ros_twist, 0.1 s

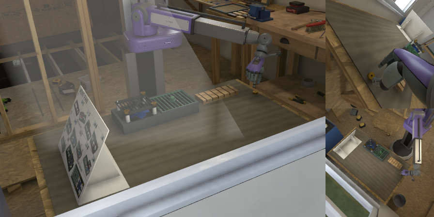R 674 440 71, 0 0 -100, 57 -82 0, 16, tips 15 23 122, 15 72 123, 7 36 87, -8 32 78, -18 32 70. Base. Camera 2174 -436 870, -85 20 -48, 27 96 -7

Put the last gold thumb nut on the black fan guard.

twist: {linear: {x: 0.000, y: -0.004, z: -0.017}, angular: {x: 0.00, y: 0.00, z: 0.00}}
gripper: {position: 0.016}
thumb: {thumb_x: 0.000, thumb_y: 0.000, thumb_z: 0.000}
index: {index_x: 0.000, index_y: 0.000, index_z: 0.000}
middle: {middle_x: 0.000, middle_y: 0.000, middle_z: 0.000}
ring: {ring_x: 0.000, ring_y: 0.000, ring_z: 0.000}
little: {little_x: 0.000, little_y: 0.000, little_z: 0.000}
cmd_vel: {linear: {x: 0.000, y: 0.000}, angular: {z: 0.00}}
